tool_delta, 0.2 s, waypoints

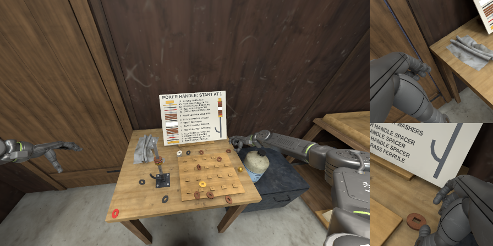R 287 588 497, -43 90 -10, -25 -2 97, 24, tips 14 14 91, 14 64 91, 5 37 62, -9 34 56, -18 33 50. L -458 419 296, 34 94 -2, -5 0 -100, 81, tips 13 10 103, 18 -89 104, 3 -90 105, -11 -90 102, -24 -88 86. Base. Camera 621, 0 62 78, 100 0 0

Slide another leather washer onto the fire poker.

R500500518500500500500t500499500i500500501m500500500l499501498 L500500500500499499500 B500500500
